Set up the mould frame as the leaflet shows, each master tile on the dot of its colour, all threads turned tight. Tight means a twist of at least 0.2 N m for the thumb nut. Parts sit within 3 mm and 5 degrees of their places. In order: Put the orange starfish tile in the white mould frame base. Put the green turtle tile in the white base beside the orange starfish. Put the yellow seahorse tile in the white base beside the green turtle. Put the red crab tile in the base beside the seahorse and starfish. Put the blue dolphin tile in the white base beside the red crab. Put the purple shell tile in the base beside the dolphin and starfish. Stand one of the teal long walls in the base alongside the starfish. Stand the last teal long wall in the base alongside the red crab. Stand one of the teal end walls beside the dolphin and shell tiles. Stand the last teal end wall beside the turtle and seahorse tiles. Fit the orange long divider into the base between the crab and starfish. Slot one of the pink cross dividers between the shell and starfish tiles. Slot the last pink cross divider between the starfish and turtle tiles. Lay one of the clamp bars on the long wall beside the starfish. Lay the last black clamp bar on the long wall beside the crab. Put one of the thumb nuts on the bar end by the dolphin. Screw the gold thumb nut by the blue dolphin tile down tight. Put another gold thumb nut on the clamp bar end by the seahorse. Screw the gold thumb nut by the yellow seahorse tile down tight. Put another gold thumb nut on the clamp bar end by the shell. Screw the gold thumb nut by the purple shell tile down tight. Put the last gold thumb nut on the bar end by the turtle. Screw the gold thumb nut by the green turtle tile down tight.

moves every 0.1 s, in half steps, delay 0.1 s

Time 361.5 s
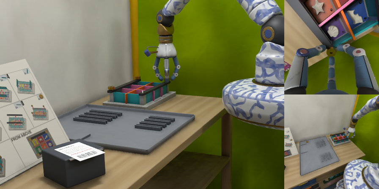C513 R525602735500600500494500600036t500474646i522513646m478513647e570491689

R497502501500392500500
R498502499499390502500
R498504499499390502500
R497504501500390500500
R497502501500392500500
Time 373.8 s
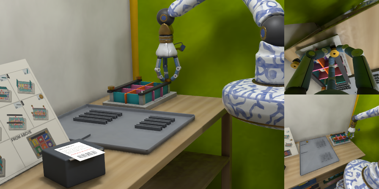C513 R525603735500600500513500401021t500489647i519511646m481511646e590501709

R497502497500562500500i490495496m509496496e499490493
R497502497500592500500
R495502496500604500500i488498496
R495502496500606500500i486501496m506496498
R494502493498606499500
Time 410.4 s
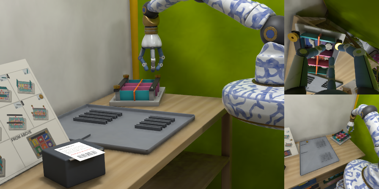C513 R511595757499600498590500456038t500473647i524514647m477513646e555512693

R522504504
R513502501
hold
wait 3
R498504499
hold
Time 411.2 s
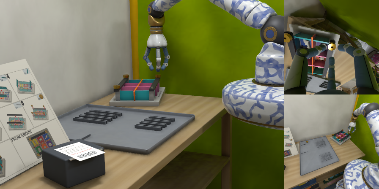C513 R516595758499600498590500456038t500473647i524514647m477513646e557508693

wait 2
R497516501t500501500i499499500m501500500
R497528501
R500534500
R500530500
R498522499
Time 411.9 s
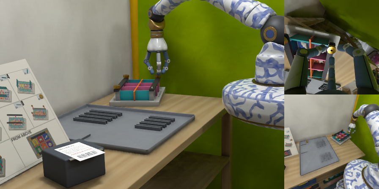C513 R516600758499600498590500456036t500474647i523513647m477513646e557510693

R496514500
R496508498
hold
R498504499
hold
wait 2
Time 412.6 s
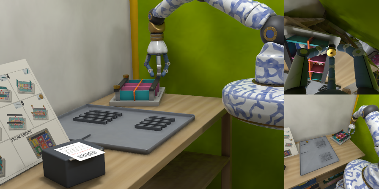C513 R516602758499600498590500456036t500474647i523513647m477513646e556511694

R498502499502456501500e516494514
R498502499501412503500
R497502501501392503500
R496502500501390503500
R496502500501390503500
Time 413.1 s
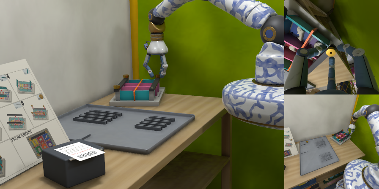C513 R516602758499600498599501514036t500474647i523513647m477513646e559510696

R498502499501390503500
R498502499501390503500
R498502499501392503500
R497502501500390504500
R497504501500390504500
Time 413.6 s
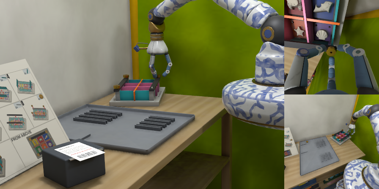C513 R516602758499600498543502590036t500474647i523513647m477513646e563510699

R497504501501390503500e527504523
R496504498501390503500
R498502499501390503500
R498502499501390503500
R497502501501390503500
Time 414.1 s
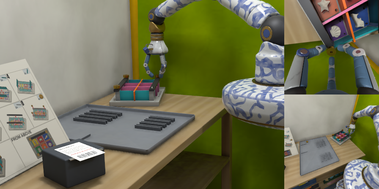C513 R516602758499600498448501585036t500474647i523513647m477513646e568510703

R496504500501390503500
R498504499502390501500
R498504499502390501500
R498502499501390503500
R497502501501392503500e527510519
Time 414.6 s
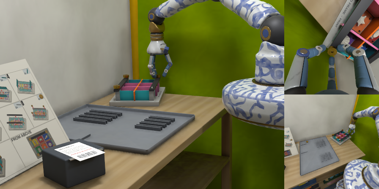C513 R516602758499600498400499503036t500474647i523513647m477513646e572512707

R497502501501390503500
R497504501501390503500
R498504499501390503500
R498504499502390501500
R496504498502390501500
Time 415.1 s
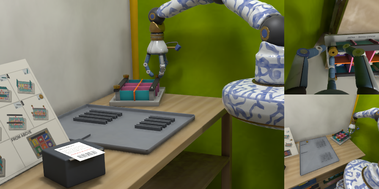C513 R516602758499600498443498418036t500474647i523513647m478513646e576515710

R498504499501390503500
R498502499501390503500
R497502501501398503500e522514515
R497504501502434501500
R498504508500472500500
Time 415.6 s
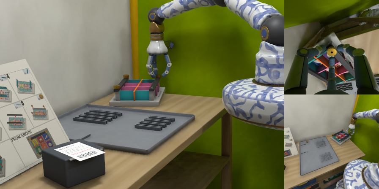C513 R515602756499600499532499405036t500474647i523513647m478513646e579517713

hold
hold
Rt500503500i497498500m502499500
R502502505t500505500i495497500m504497500
Rt500505500i495497500
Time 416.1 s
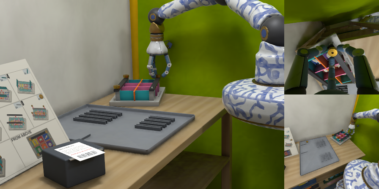C513 R515603757498600502536502407033t500475647i521512647m478513646e580516713

Rt500506500i495497500m504497500
Rt500505500i499500500m504498501
Rt500505500i499500499m504498500
Rt500501500i497499499m501500500
Rt500504498i492496497m505497497
Rt500507496i488493495m509495495
Rt500509496i486492494m511493494
R501502507492506498500
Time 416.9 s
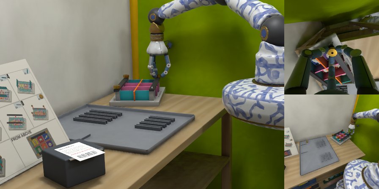C513 R515603757499600501536502407022t500483647i518510647m483510647e580516713

R501502507492544498500i488493494
R502502505491586500500
R499502502495610502500t500506497i487493494
R499502502496618498500i486495494m509488494
R497500501496618498500i485499494m509486493
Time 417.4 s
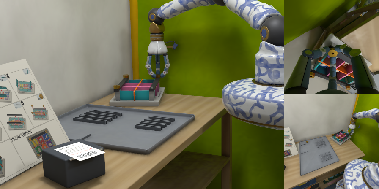C513 R516603758499600499487499401021t500485646i518506647m484514647e578516712

R496500500499620497500i484503495m509486494
R496500498499618497500i482506495m511488494e496492494
R493500497499616497500t500503499m512491494
R493502497499618497500t500502499m512494494
R488502497498618499500i482507494m512496494
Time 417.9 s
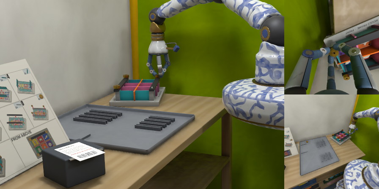C513 R517603758500600498408499461017t500487645i519501646m484505645e575514709

R488502497498618499500m510497496
R489500499499618497500m512497495
R489498499499618497500t500504499i490505498m510499497
R491498500501618498500m509499497
R496500500501618498500i494502498
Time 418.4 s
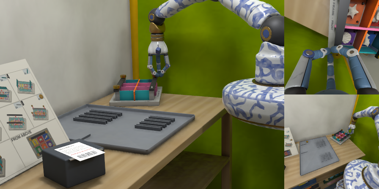C513 R516603757500600497419501559004t500490644i510500642m490503643e570512705

R495502502499618497500t500504499i494503499m504500499
R496504505499618497500m503499499
R496504505500602496500
R497506505501556498500t500503499i498508502m498501501
Rt500501500i501510504m495503503
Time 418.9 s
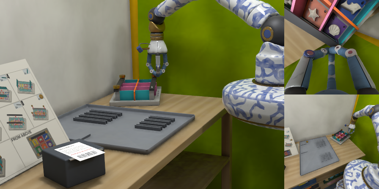C513 R516602757499600497506503600001t500489645i508496641m495503642e565510701

Rt500501500
R497504501500500500500t500501500
Rt500501499
Rm500500501
hold
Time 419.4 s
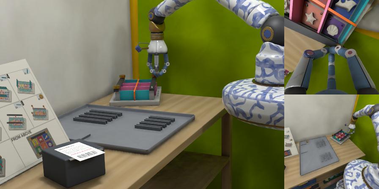C513 R516601756498600497513503599006t500487646i508496642m490506645e565509700

Rm501500500
Ri503506503
Rt500498500i507508503m497501500
Rt500490501i513512504m491505501
Rt500485501i518515505m487507502
Ri518516506m489507502
Ri521518507m493504501
Ri520519507
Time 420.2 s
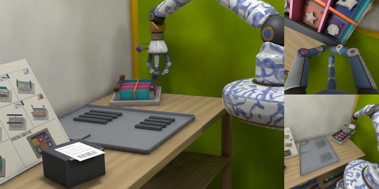C513 R516602756499600497513503599026t500474647i513499641m480512647e565509700

Ri518519506
R494504504i519520507
R493494506t500501500i520521507
R493480506i521523507
R494470508i520524506
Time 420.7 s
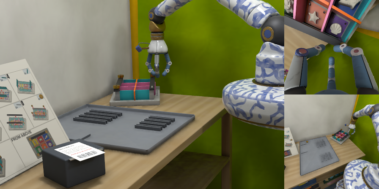C513 R516601756499600497513503599033t500472647i519505643m477513647e565509700

R496468505i518523504
R497482501i496498499
R496490498i488488498
R496496498i488486498
Ri493492498
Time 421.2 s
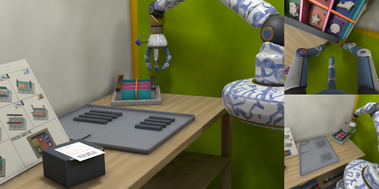C513 R516595757498600498513503599045t500473647i531522648m477513647e566506699

hold
hold
Ri499499500
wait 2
R488504512
R478506525
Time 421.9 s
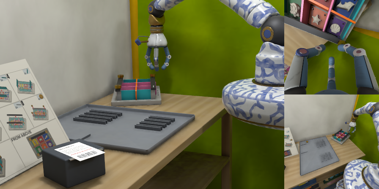C513 R516594757498600498514503599038t500473647i523514647m477513647e566506699

R473510530
R475508526
R483506518
R489506510
R494504504
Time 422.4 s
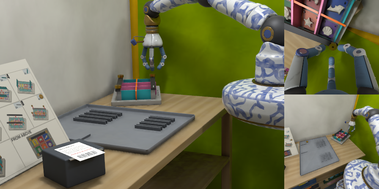C513 R511595763499600497513503599038t500473647i523514647m477513647e562517703

hold
hold
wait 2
R496516498t500501500i499499500m501500500
R496528498
R496534500
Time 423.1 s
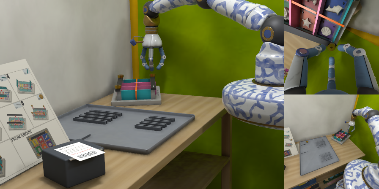C513 R510596763499600498513502599038t500473647i523514647m477513647e562519703

R496530498
R496522498
R496514498
hold
hold
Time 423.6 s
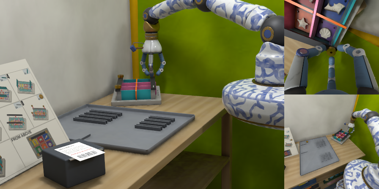C513 R510602763499600498513502599036t500474647i522513647m477513647e561521704

hold
R498504499500464500500
R498504499502428501500
R497504501501410503500
R497502501501408503500
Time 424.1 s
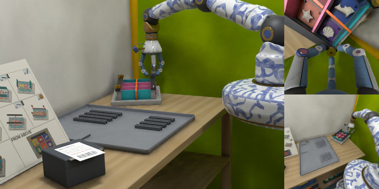C513 R510602763499600498481502598036t500474647i522513647m478513647e561521704

R497502501501408503500
R498502499501408503500
R498502499501408503500
R498504499501416503500
R496504498502446501500
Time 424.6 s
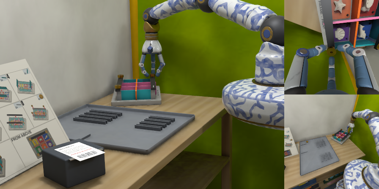C513 R510602763499600498415500552036t500474647i522513647m478513647e564522706

R496502498500480500500
R496502498500496500500
hold
hold
Rt500503500i497499500m503498500
Rt500505500i495498500m505497500
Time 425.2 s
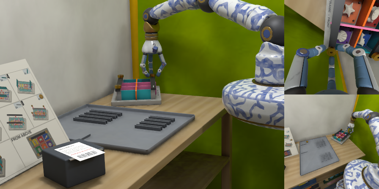C513 R510602763499600498407500537036t500474647i522513647m478513647e564522706

Rt500505500i495497500
Rt500505500i495497500m505497500
Rt500505500i495497500m505497500
R497502501t500500499i499499500m505497500
Rt500503499i497498499m503498499
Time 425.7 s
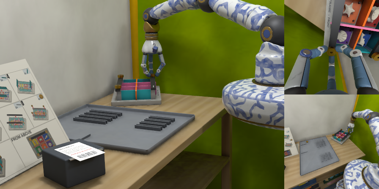C513 R510602763499600498407500538024t500479647i517510648m484510647e564522706

Rt500506497i492495496m506496496
Rt500510496i489494494m509495494
Rt500508497i491495495m507496496
R498502499500506500500
R498502499499534497500
R498502499499564497500
R496502498499582497500
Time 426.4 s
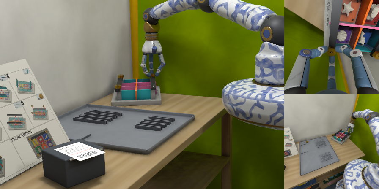C513 R510602763499600497411500546022t500480646i517509647m485510646e564522706

R498502499499584497500i490497496m505493496
R496502500499586497500
R496502500499580497500t500508497i487501496m505489496
R498502499499552497500t500509496i487501495m505487495
Rt500510496m505485495
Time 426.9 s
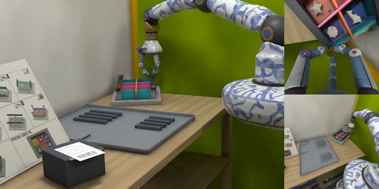C513 R510602763499600497465502594021t500480647i516507646m487513646e562522704

hold
Ri487500495
R498502499500504500500t500511495i485499494m508486494
R498502499500520500500t500513494i483497492m511485492
R498502499501538498500i482497492
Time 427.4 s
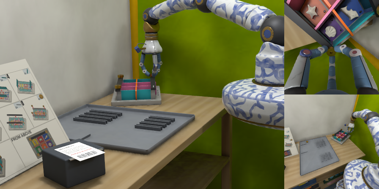C513 R510602763499600497475502597021t500480647i516507646m485510646e561522704

R498502499501546498500i482498492m511484492
R498502499499548497500t500514494i481499492
R498502499499550497500i482501493m511482491
R499504497499550497500
R499504497498548499500i485496493m508480491
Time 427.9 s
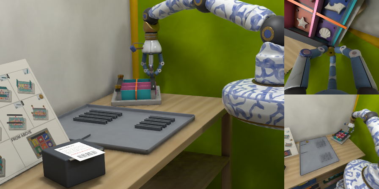C513 R510602764499600498516502599020t500480647i514509646m487513646e560522703

R499502497498548499500
R497502497499548497500
R496504498499548497500
R497504497501548498500
R496504498501548498500m514490492e507496503
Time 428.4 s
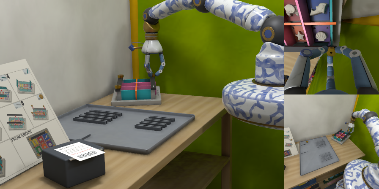C513 R510602763499600497555503583021t500481647i514510646m482504646e559522703

R496502498499548497500
R498502499499548497500t500511495i483494492m516495493
R498504499499548497500m517495493
R500504500501548498500
R500504500498548499500m517493491
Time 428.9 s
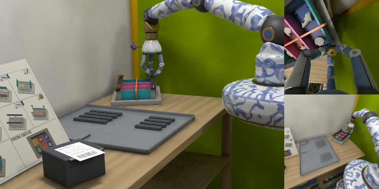C513 R510602763499600497584502553021t500483646i517507647m482506647e559521702

R500504500498546499500i480499491
R498504499499530497500
R498504499501512498500i478501491
hold
hold
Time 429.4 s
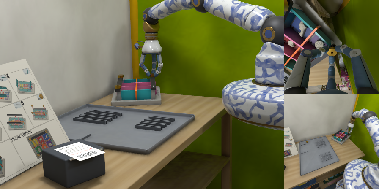C513 R510602763499600497595502530020t500482646i517509647m484509646e558521701

R499504502500520500500t500511494i479496490m516488490
R498504499499540497500t500512494i478495490m517488490
R498504499499548497500
R497504501499548497500i478497490
R498504499501550498500
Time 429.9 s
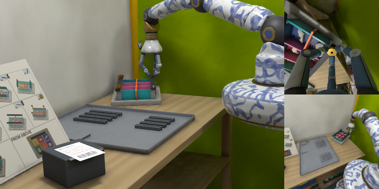C513 R510602763499600497600501505021t500482646i517508647m485510646e558522701

R498504499501550498500i477497489m516486490
R498504499499550497500i481493490
R498504499498546499500
R498502499500530500500
R497502501i485488491m511484491
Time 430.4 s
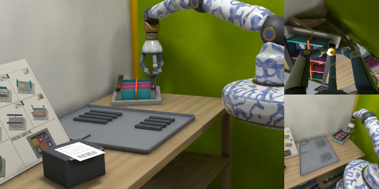C513 R510602763499600497593500464020t500481646i512514646m488512646e557522700

hold
hold
R502502496501502498500i485488491m509483491
R509502491501504498500
R514504484500508500500t500515493i485488491m509484492
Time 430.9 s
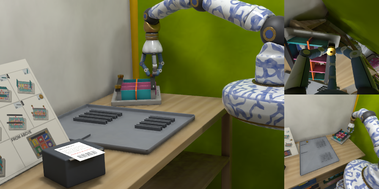C513 R511602762499600498592500461019t500479647i513512646m489509645e556520699

R517504482498510499500i485490491m507488494
R519504478499512497500t500519492m506491496
R520504476499512497500t500521491i490491493m504494497
R515504476499512497500i493489494m503494497
R512504475498512499500i494487494
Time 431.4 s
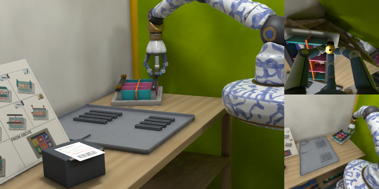C513 R515602759498600498588501452017t500475648i510510645m491504644e557512696

R508504473498512499500
R507504470499512497500i492486493m501497499
R503504470499510497500i491484492m501500500
R499504469500510500500t500520491i490483492m500501501
R499504469498506499500i488485492m510500495
